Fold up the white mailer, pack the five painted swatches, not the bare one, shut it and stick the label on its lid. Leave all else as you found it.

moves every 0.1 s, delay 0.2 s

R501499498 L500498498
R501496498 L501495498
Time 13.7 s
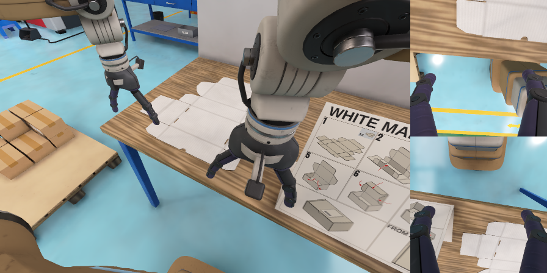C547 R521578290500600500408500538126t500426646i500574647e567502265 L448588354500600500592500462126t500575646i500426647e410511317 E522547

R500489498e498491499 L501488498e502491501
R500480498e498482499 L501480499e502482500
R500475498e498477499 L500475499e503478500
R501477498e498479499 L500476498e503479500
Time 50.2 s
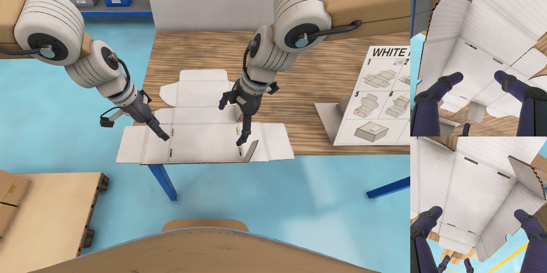C558 R516606327486599503538508408110t500437646i500563647e570514301 L466606321535593507453512587047t500532646i500469647e395524294 E500557

R479500500499495490500 L486488489503515492500
R484499500500497493500 L489490491502512493500
R493498499500499497500 L496495495500506497500
R500499499 L501498498
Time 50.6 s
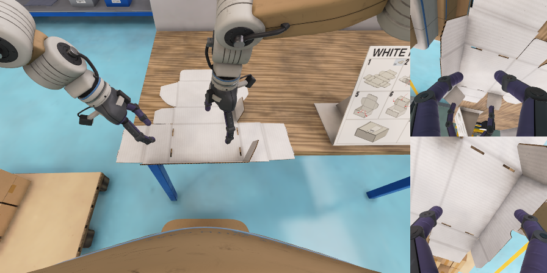C558 R508606327499600500544500410110t500437646i500563647e551514298 L460601318547588502473512596047t500532646i500469647e384525286 E500557

hold
L501499499500500500500
hold
hold
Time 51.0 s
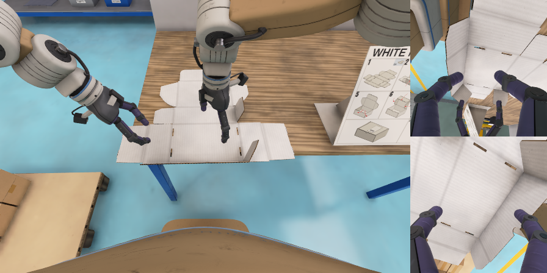C558 R507606327500600499544499410110t500437646i500563647e549514298 L460601317547588501475512596047t500532646i500469647e383525286 E500557

hold
hold
R503499498 L502499499
R504499498 L502499499
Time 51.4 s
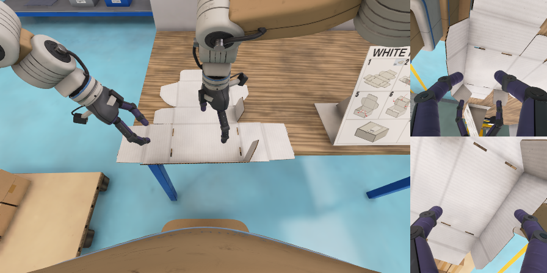C558 R507606327500600499544500410110t500437646i500563647e550514298 L460601317547588501475512596047t500532646i500469647e383525286 E500557

hold
R501499499
hold
hold
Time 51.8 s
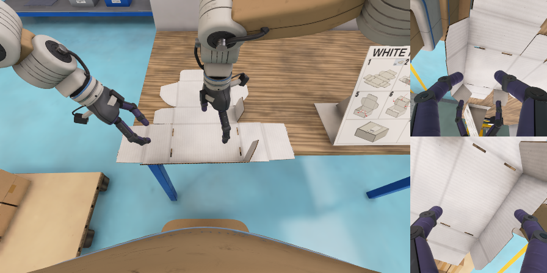C558 R507606327500600499544500410110t500437646i500563647e550514298 L460601317547588501475512596047t500532646i500469647e384525286 E500557

Lt500507502i500493501
Lt500529501i500471501
Lt500553491i500449493
Lt500553484i500444485
Lt500539481i500455480
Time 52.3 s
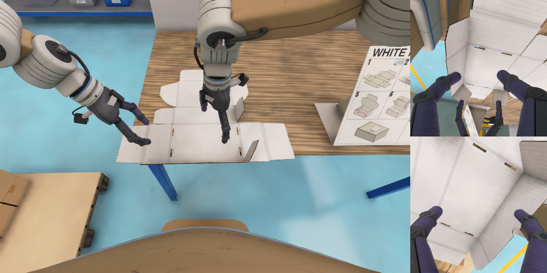C558 R507606327500600499544500410110t500437646i500563647e550514298 L460601317547588501475512596081t500550648i500452649e384525286 E500557

Lt500520487
Lt500510493
Lt500507494
Lt500502497
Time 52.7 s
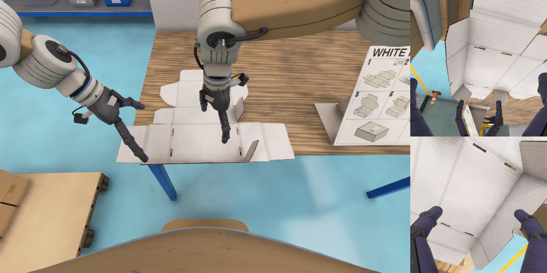C558 R507606327500600499544500410110t500437646i500563647e550514298 L460601317547588501475512596126t500598631i500400630e384525286 E500557

Lt500499500i500499500
R502505498 L500504497503504496500t500499500
R501514498 L499511495506509492500i500501500
R500518498 L497515494508511489500
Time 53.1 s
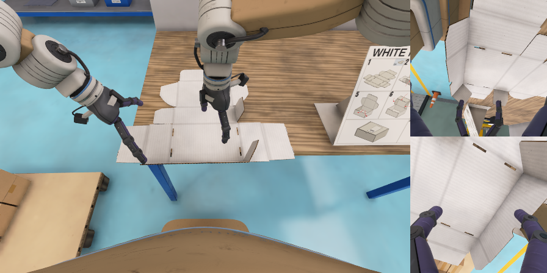C558 R507607327500600500544500410110t500437646i500563647e550515298 L460602317549587501478511597126t500601627i500398629e382527286 E500557

R501518499 L497517494509512488500
R502521499 L499524496508509489500
R502526498 L502533500505506491500
R501530499 L504542505503503492500i500497498e505527504
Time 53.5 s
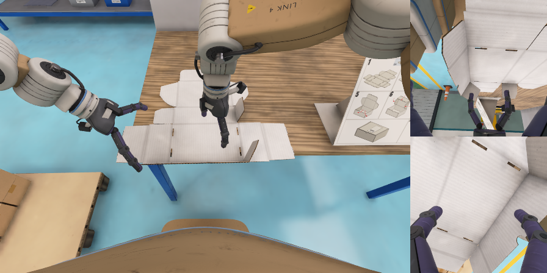C558 R508614327500600499544499410110t500437646i500563647e549521300 L460609315561579502493503600126t500600627i500401631e376536280 E500557

R501532499e496531503 L506547507501501492500e511531508
R501528499501499500500e498530502 L504534505e509522505
R501520498e497523500 L502513502501499498500
R501509498e496510499 L501494510
